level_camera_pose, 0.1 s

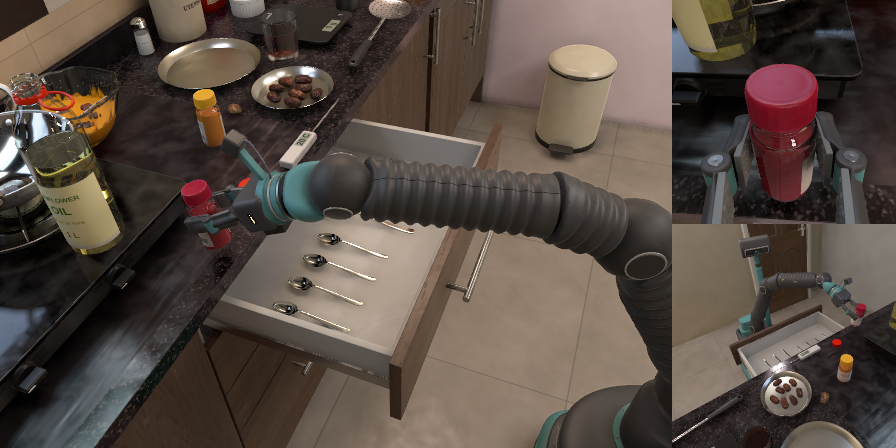R -228 556 631, -86 41 31, 34 0 94, 41. Camera 778, -5 68 73, 100 7 0
R443639408414541531534500594041

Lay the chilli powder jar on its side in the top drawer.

R451638406421555529534500594031
